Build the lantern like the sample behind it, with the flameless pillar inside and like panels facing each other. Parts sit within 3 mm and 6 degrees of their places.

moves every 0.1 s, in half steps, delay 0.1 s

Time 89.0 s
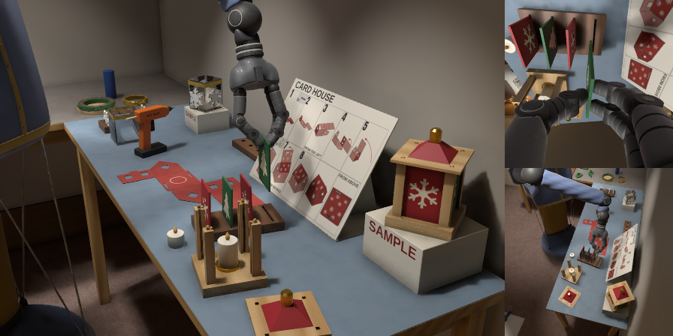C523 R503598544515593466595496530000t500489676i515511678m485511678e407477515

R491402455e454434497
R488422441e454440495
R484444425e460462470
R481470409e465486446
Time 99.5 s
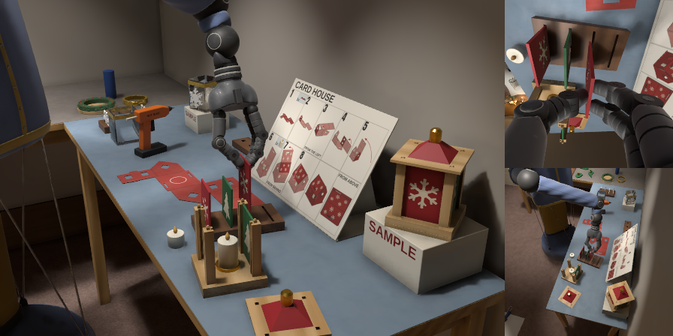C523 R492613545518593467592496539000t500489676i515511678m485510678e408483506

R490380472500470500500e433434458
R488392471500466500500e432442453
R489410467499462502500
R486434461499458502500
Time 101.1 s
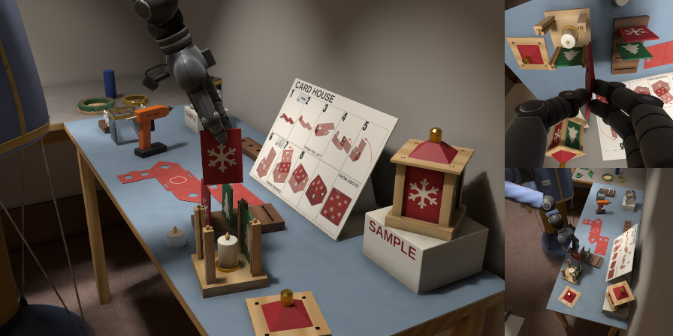C523 R480588507537592511478497598000t500489676i515511678m485510678e355479448

R497520495500488500500
R497510500
hold
hold
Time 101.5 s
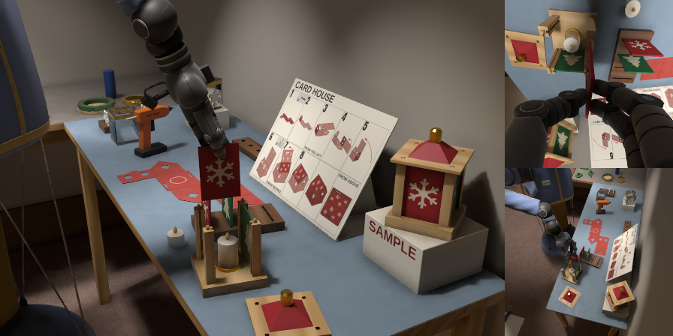C523 R480592506536592515471496596000t500489676i515511678m485510678e355481446

Ri500491496
hold
R499500504500498500500
R500506506502498501500
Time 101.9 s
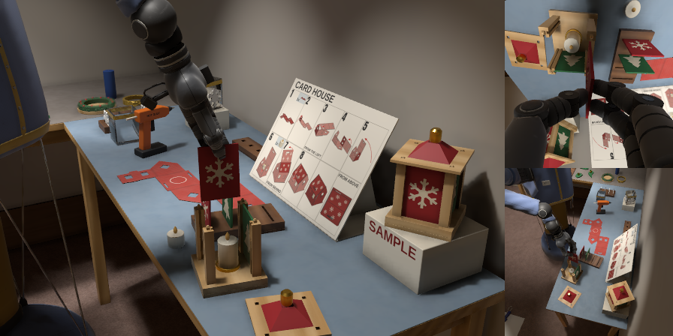C523 R480592505536592515471496596000t500489676i515511678m485510678e355481446

R502510504502498501500
R500512503500498503500
R499508504500498503500
R499502504
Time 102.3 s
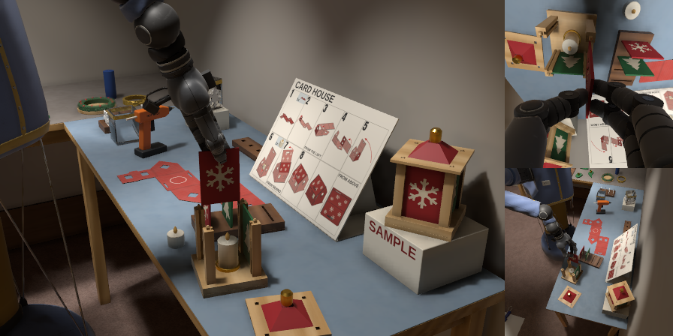C523 R480595506534593516469495595000t500489676i515511677m485510678e356483446

hold
hold
R497498503
R499502504500500497500
R500506503500502497500
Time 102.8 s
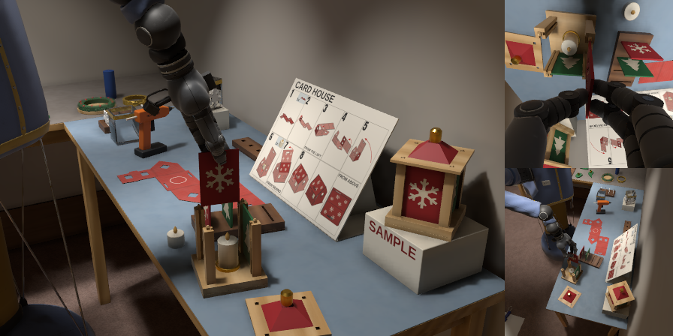C523 R480596506535592516469495595000t500489676i515511677m485510678e356484446

R499508502
R497504503500500500500
hold
hold
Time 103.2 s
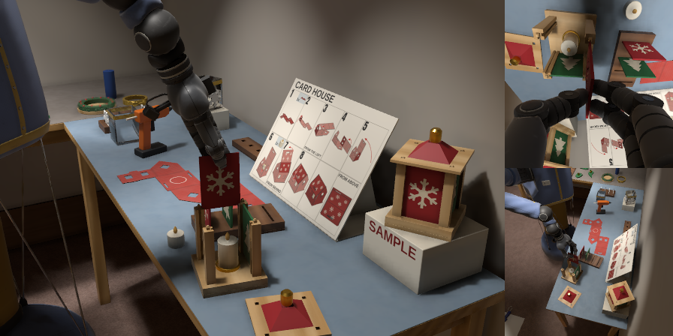C523 R480597506535592516469495595000t500489676i515511677m485510678e356485445

hold
R500498503
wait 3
R499508504
R499520504
R500538503e514520496
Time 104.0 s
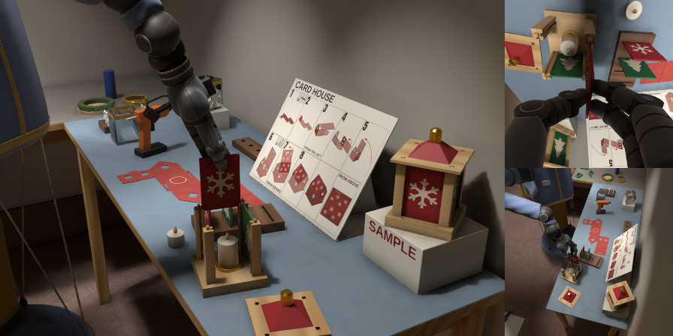C523 R480600506535592516469495595000t500489676i515511677m485510678e357486445

R499552502e517530493
R500562503e518536492
R499564502e519540490
R499564502e519550485
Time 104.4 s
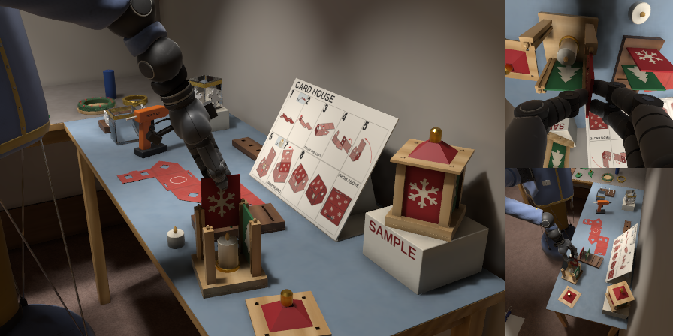C523 R480613506535592516469495595000t500489676i515511677m485510678e361492444

R497560503e514568475
R497548503e511564478
R499532502e508538488
R499516502
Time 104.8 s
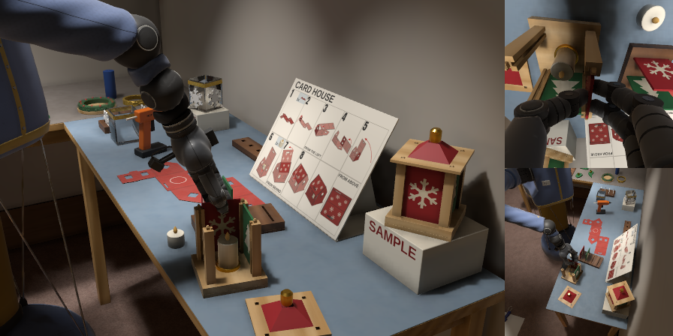C523 R480623506535592516469495595000t500489676i515511677m485510678e363501441

R499506504
hold
hold
R499498502
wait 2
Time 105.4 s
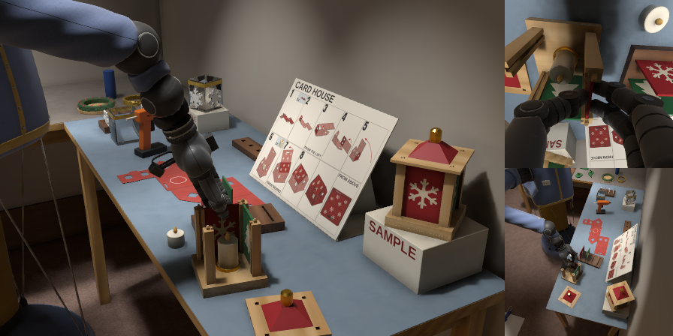C523 R480625506535592516470495595000t500489676i515511677m485510678e364503440

hold
Rt500505498i500495498m500496498
Rt500499500i500499500m500499500
Rt500498500i500502500m500502500
Rt500497500i500503500m500503500
Rt500497500i500504500m500504500
Rt500496500i500505500m500505500
Rt500496500i500503500
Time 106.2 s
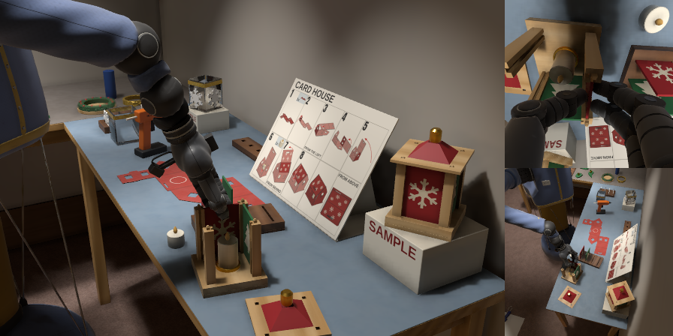C523 R480625506535592516470495595005t500486676i515514678m485513678e364503440

hold
hold
hold
R499494502
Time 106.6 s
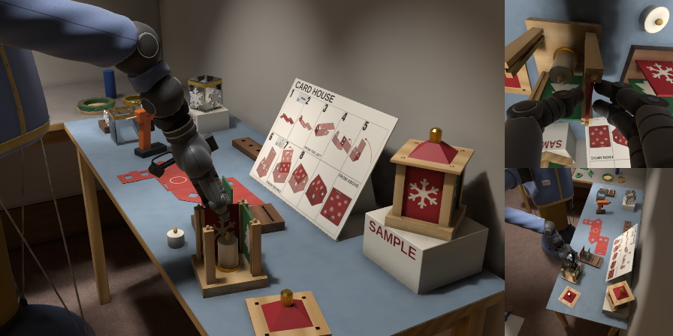C523 R480625506535592516469495595012t500482676i515516678m485517678e364503440

R499490502
R499478504
R498466506500504500500
R498458511500512500500
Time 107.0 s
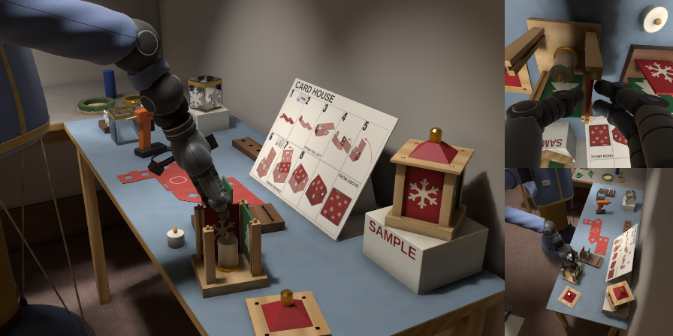C523 R480622506535592516470495595012t500482676i515516678m485517678e363501440

R497460521500520497500
R499470534498532496500e517480520
R499486544497544497500e536480534
R502496552497552497500e554484545
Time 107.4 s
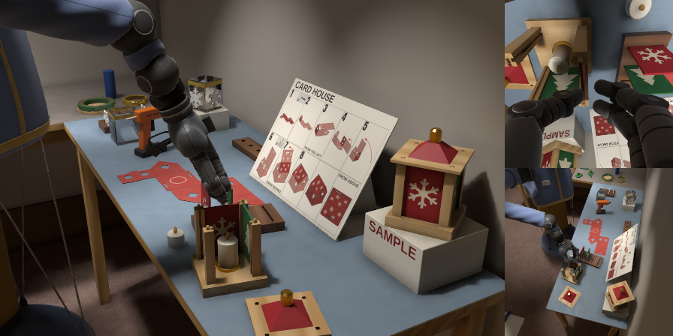C523 R480616511539591509488495599012t500482676i515516678m485517678e366496445

R501502554497554495500e563484555
R501502554497556495500
R501504554495556496500
R502504555494556498500
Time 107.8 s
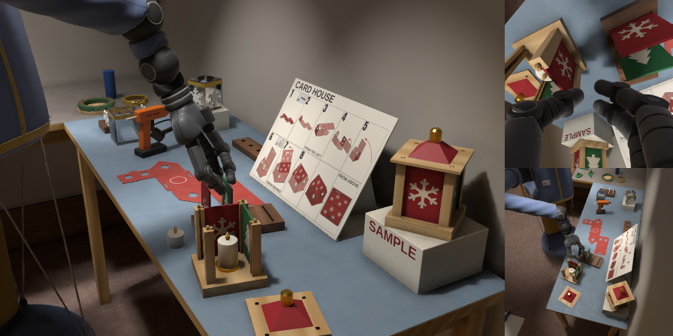C523 R480616520542590493523496597012t500482676i515516678m485517678e376493455

R504504556494556498500e592486607
R504504556493556499500
R504504556493558499500
R502506555493558499500
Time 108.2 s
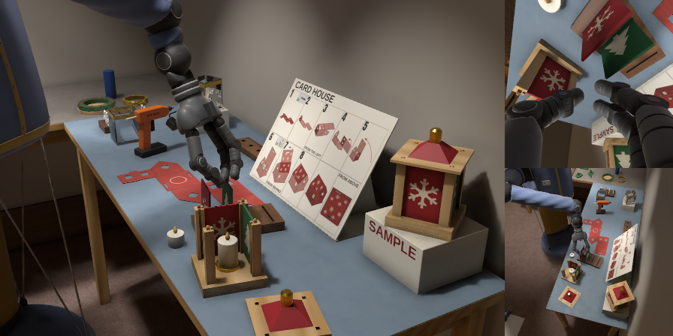C523 R481618531537589474560499580012t500482676i515516678m485517678e395490476

R504506554493556499500e572506621
R503504551494552500500e557484632
R503500548494548500500e542468638
R502498537494538500500e527472614
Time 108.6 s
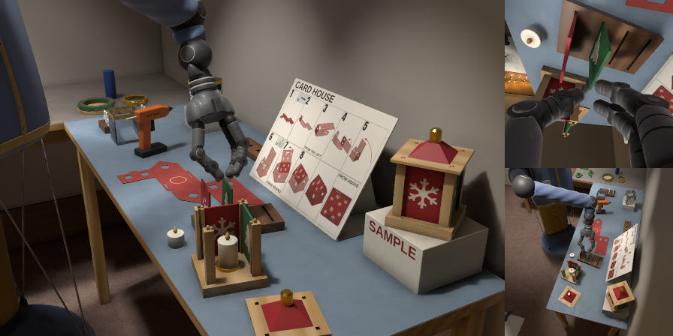C523 R482620541523588458587501549012t500482676i515516678m485517678e409489502

R500498524497524500500e518486577
R501498511499514502500e510496540
R500498503
hold
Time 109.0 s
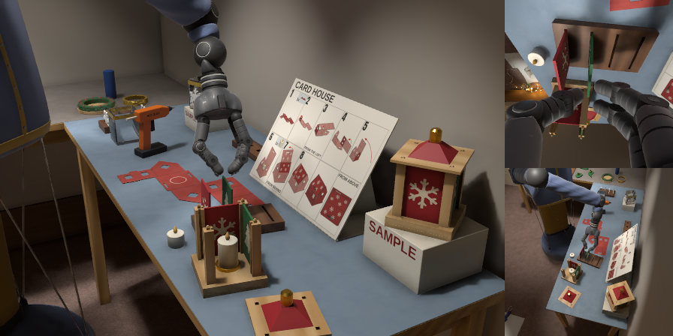C523 R482620546512587452595503530012t500482676i515516678m485517678e413484520

hold
hold
hold
hold
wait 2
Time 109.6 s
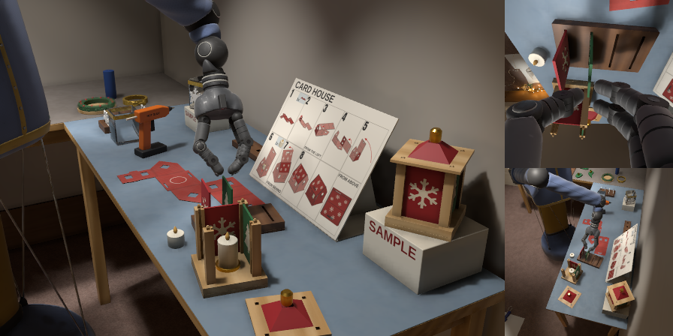C523 R482620546512587452595503530012t500482676i515516678m485517678e413484520

R499504502e502500507
R498512499e502498515
R500522500e504498522
R500530500e510508516
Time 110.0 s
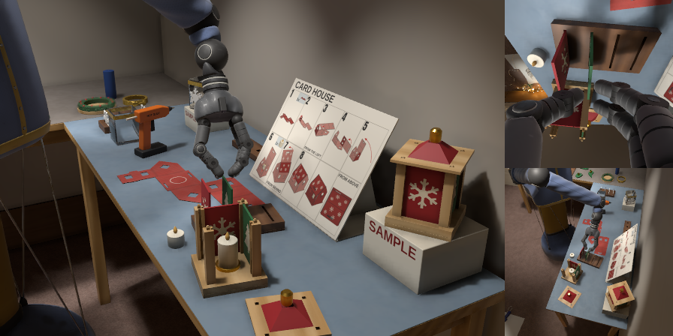C523 R482622546512587452595503530012t500482676i515516678m485517678e413483522

R500530500e512518505
R500528497e511522499
R498520499
R499512502
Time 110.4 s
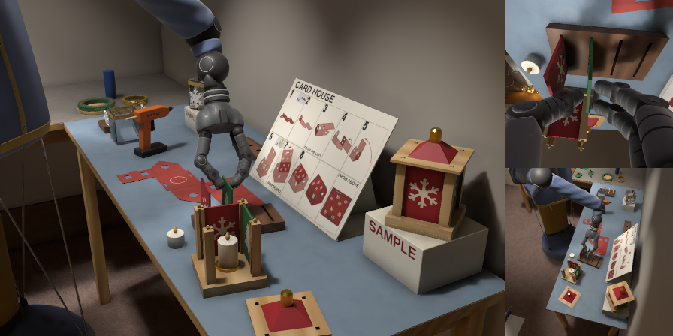C523 R482629545512587452595503530012t500482676i515516678m485517678e415486524

R499504502
hold
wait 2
Rt500505500i500496500m500495500
hold
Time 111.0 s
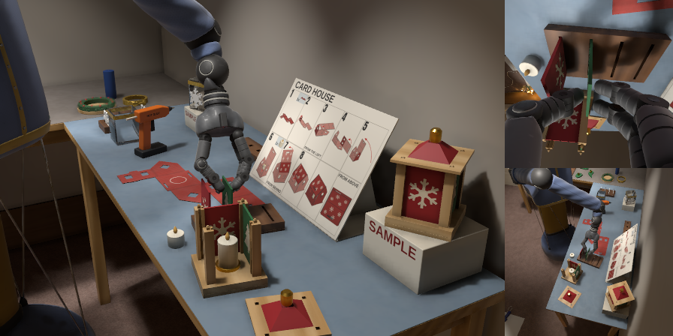C523 R482630545512587452595503530012t500482676i515516678m485517678e415487524

Rm500495500
Rt500505500i500496500m500495500
Rt500505500i500496500m500495500
Rt500500501i500496500m500498500
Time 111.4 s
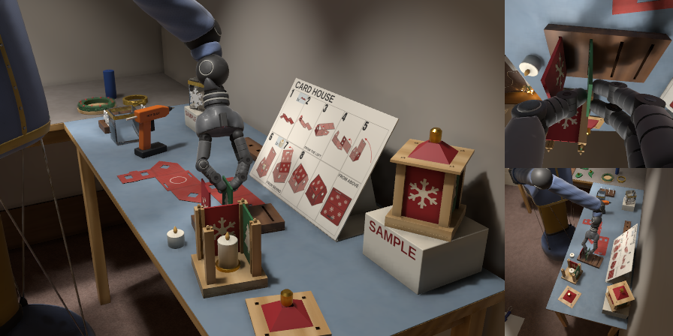C523 R482630545512587452595503530003t500487677i515513678m485512678e415487524

Rt500502499i500499500m500498499
Rt500507496i500496498m500494497
Rt500512494i500494497m500492496
Rt500512494i500492496m500491496
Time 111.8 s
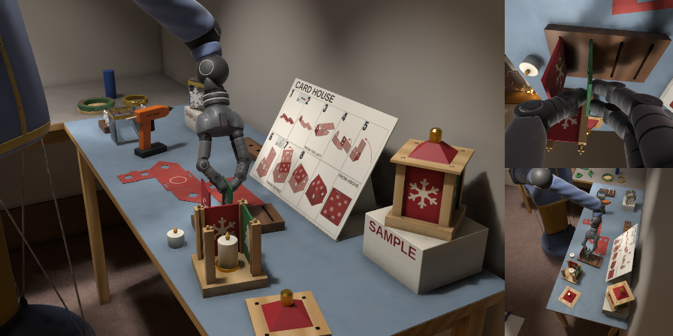C523 R482630545512587452595503530001t500488677i515511678m485511678e415487524

R499496502m500491496
R499490502t500511495
R499480502
R499468502
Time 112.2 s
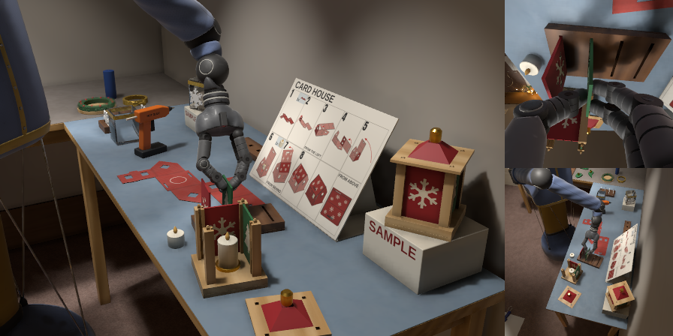C523 R482628545512587452595503530000t500489676i515511677m485510678e415486524

R498452499
R497432492
R495412482e464446484
R494396473500500497500e455436482
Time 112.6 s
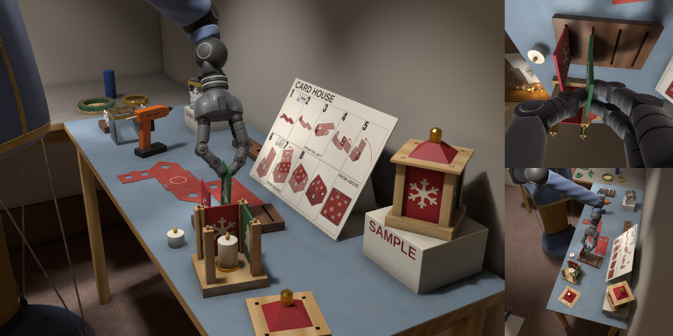C523 R482615542513587452595503530000t500489676i515511677m485510678e409477521

R494390471e450436478
R492388469e449440476
R492394464e443432492
R490406457500500500500e438428501
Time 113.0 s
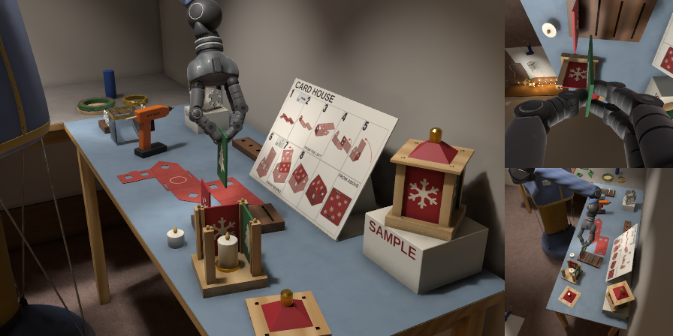C523 R480595536514587452595501531000t500489676i515511677m485510678e400466517

R486426443500500497500e442444481
R483448422e448468450
R480476405500500497500e458492423
R479500397501500496500e464514405
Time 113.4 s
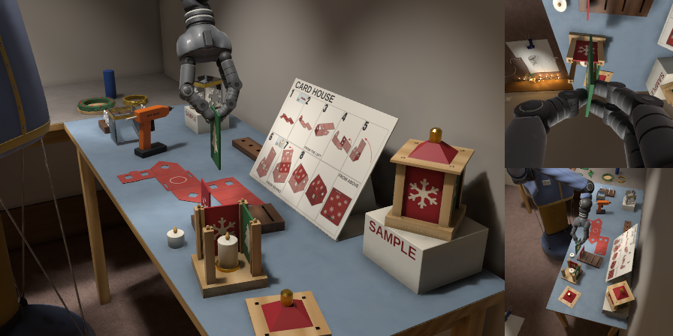C523 R478581522516587453595500531000t500489676i515511677m485510678e386453512

R479518399e470522407
R480532408500500497500e476526421
R482542426498500496500e486526437
R486546446e497528452
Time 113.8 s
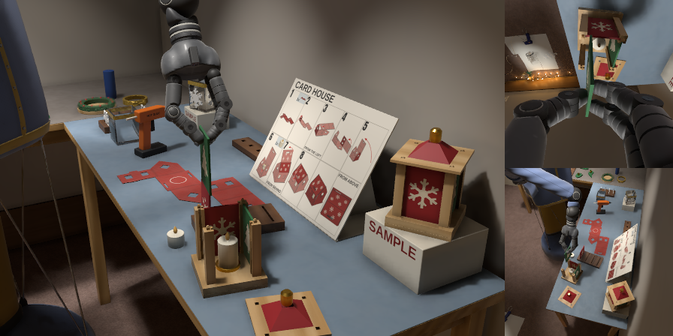C523 R474586500518587454595497531000t500489676i515511677m485510678e379456493

R492536467498500499500
R496524486
R497510497
R497502503
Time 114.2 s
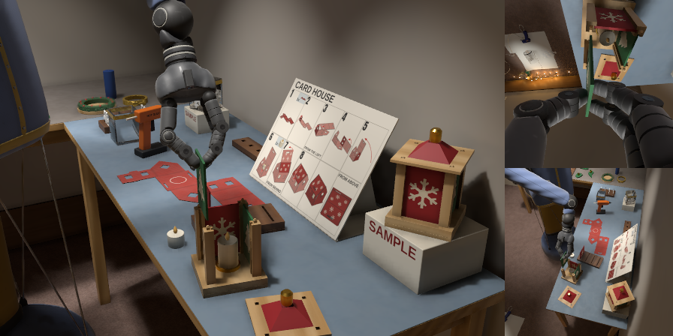C523 R472594493519586453595496531000t500489676i515511677m485510678e379460486

hold
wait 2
R500498503
R500502503
R500506503502500501500
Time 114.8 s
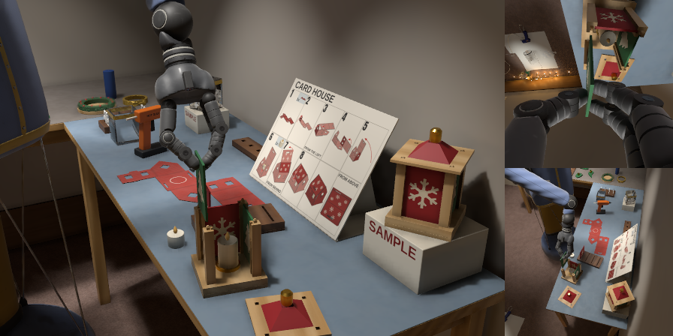C523 R472594493519586453595496531000t500489676i515511677m485510678e379461486

R500508503
R499508504
R499508504
R499506504
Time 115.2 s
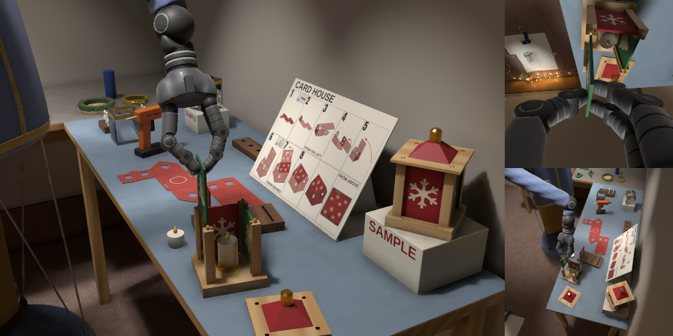C523 R473596493518587454595496531000t500489676i515511677m485510678e380462485

R499506502
R499506502
hold
hold
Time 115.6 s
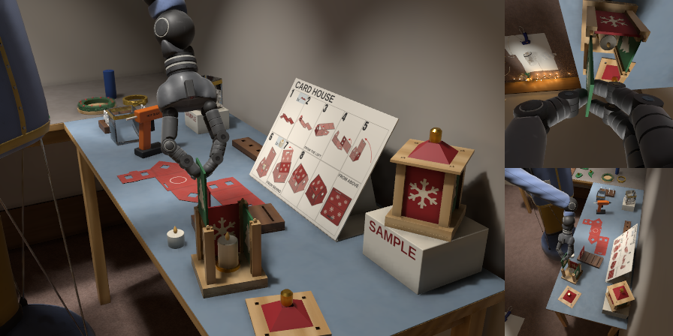C523 R473598493518587454595496531000t500489676i515511677m485510678e381463485

hold
hold
R497506503
R497518503e513514501
R500538503e522532490
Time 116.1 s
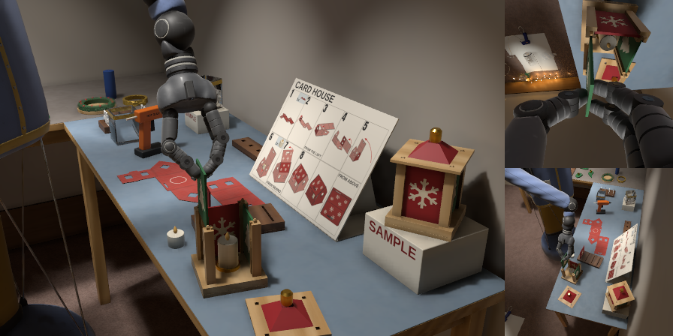C523 R472600493518587454595496531000t500489676i515511677m485510678e382464485

R500552503e529560467
R499562502e530568465
R497566503e530556481
R496564505498500499500e532546494
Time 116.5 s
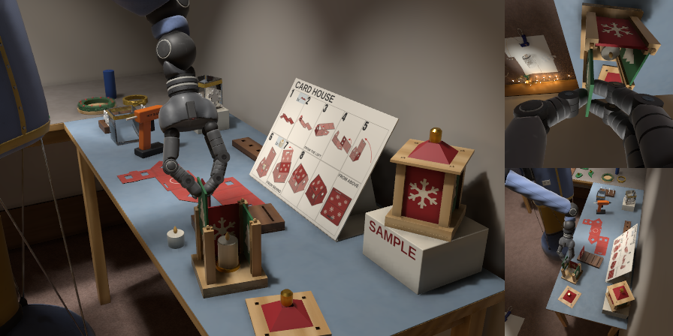C523 R473612493518587454595496531000t500489676i515511677m485510678e388475480

R498556506e530542497
R499546504
R500534503e514544481
R499520502e508544473
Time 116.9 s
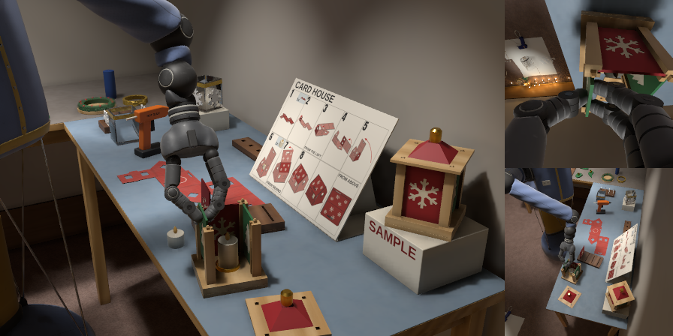C523 R473623494518587453595496531000t500489676i515511677m485510678e392481480

R499508502e504536474
R497500503
hold
hold
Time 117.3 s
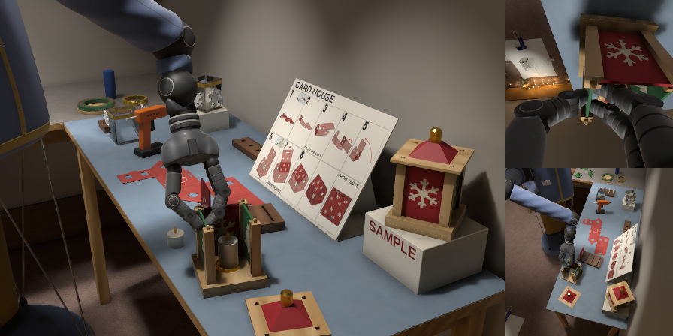C523 R472626493519587454595496531000t500489676i515511677m485510678e392487476

hold
Rt500508497i500494498m500494498
Rt500503499i500498499m500498499
Rt500499500i500501500m500501500
Rt500498500i500502500m500502500
Rt500497500i500503500m500503500
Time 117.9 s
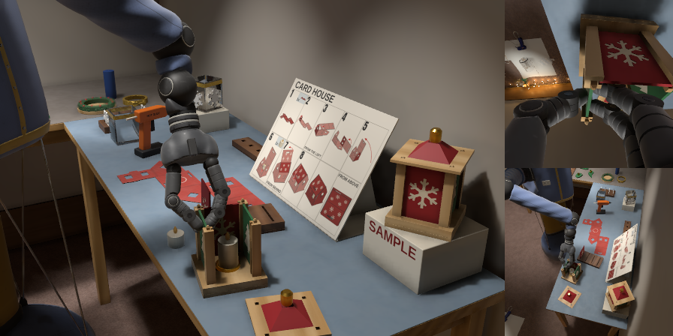C523 R472626494519587454595496531001t500488676i515512678m485512678e392487476

Rt500496500i500504500m500504500
hold
Rt500497500m500503500
Rt500498500m500502500
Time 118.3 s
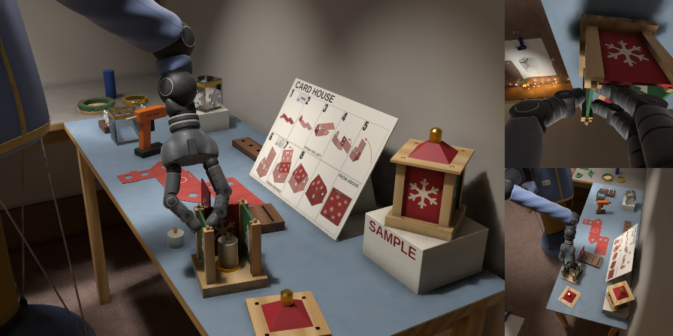C523 R472626494519587454595496531010t500483676i515516678m485515678e392487476

Ri500501500
Rt500499500
R500492503
R499484504
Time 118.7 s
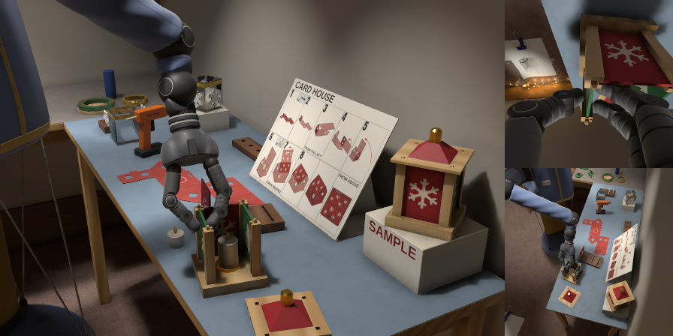C523 R472626494519587454595496531012t500482676i515517678m485517678e392487476

R499472507
R502462513
R509454529497500500500
R517454550496500502500
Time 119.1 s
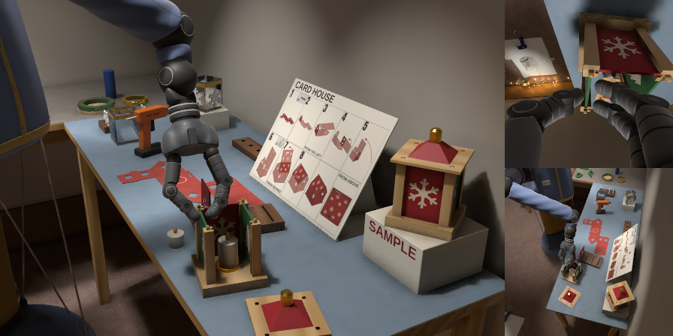C523 R473619496519586453595496531012t500482676i515517678m485517678e391483478

R525464575493500502500e539484571
R527474593492500501500e551490590
R518486607490502499500e558498598
R504496610489502501500e556506600
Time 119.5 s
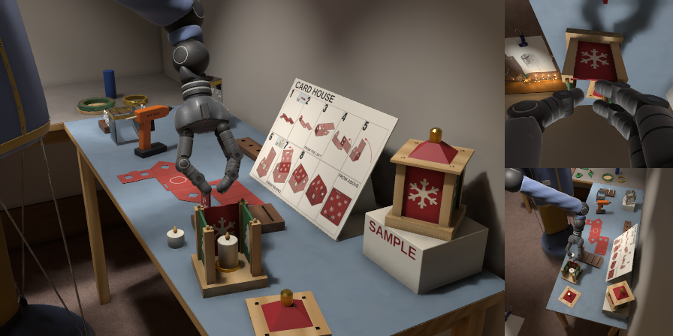C523 R478613514518584449595498531012t500482676i515517678m485517678e401480496

R487508609490500502500e552512599
R474516605490500502500e545512595
R466522590492500501500e534496604
R465526573493500502500e520478613
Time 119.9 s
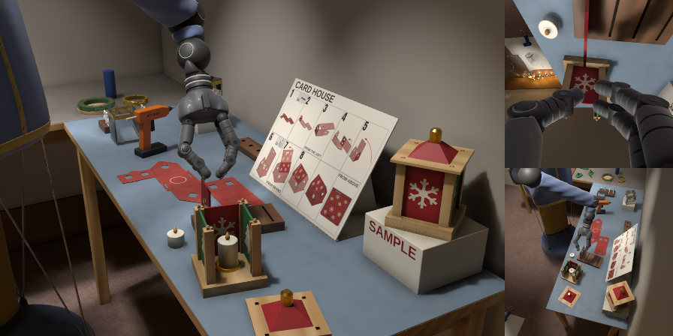C523 R474617535517580443595501531012t500482676i515517678m485517678e410480517

R472522550496500502500e511476597
R482514532e507492556
R491506513
R496502502
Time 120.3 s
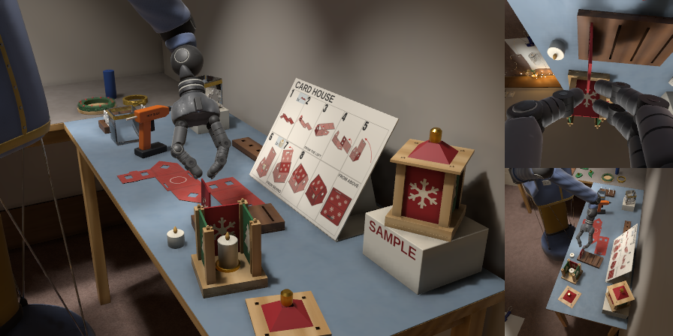C523 R470620543517579441595503531012t500482676i515517678m485517678e411476531

R497498500500500500500
hold
R499498504
R499504502
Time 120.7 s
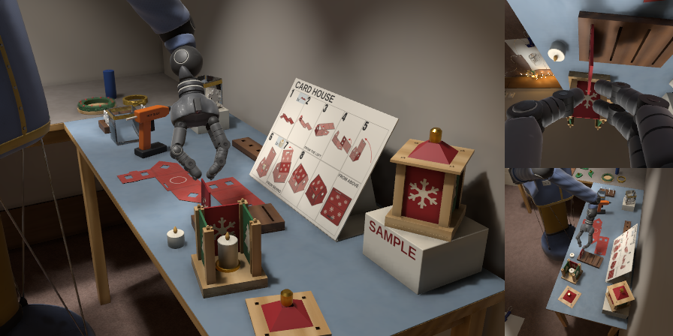C523 R469621543517579441595503531012t500482676i515517678m485517678e411476532

R500512500
R500522497
R500530497
R500530497
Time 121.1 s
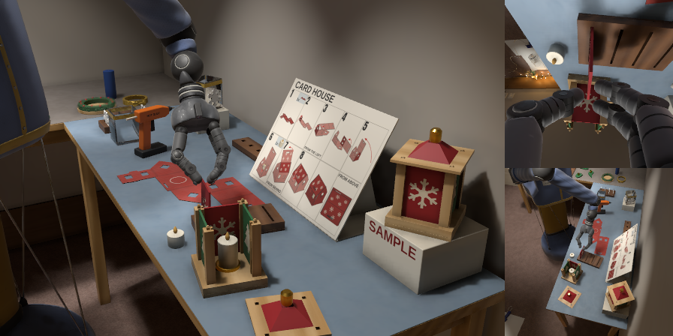C523 R470625542516579441595503530012t500482676i515517678m485517678e413480531

R500526500
R500520500
R500512500
Re505506504
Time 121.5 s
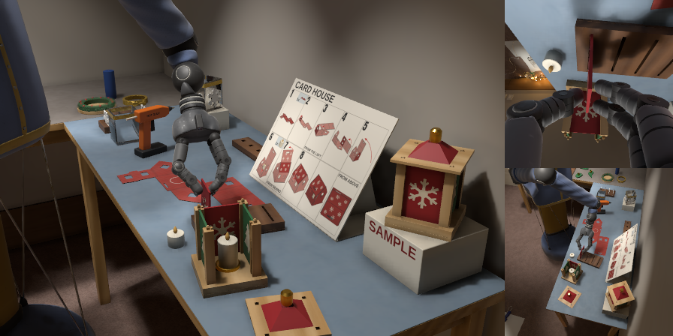C523 R470630541516579441595503530012t500482676i515517678m485517678e415484531

R499500502
hold
hold
Rt500504500i500496500m500496500
Rt500505500m500495500
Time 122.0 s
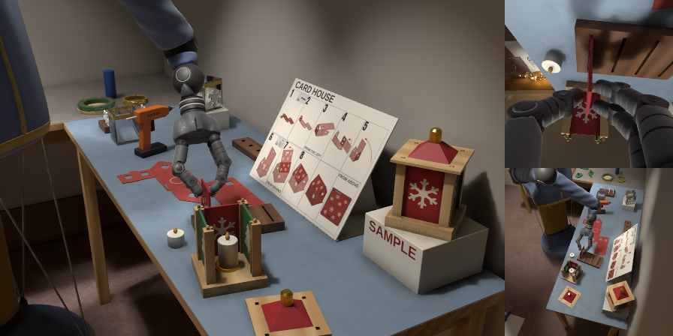C523 R470631541517579441595503530012t500482676i515517678m485517678e415483531

Ri500496500m500495500
Rt500505500i500495500m500494500
Rt500505500m500495500
Rt500500501i500495500m500499500
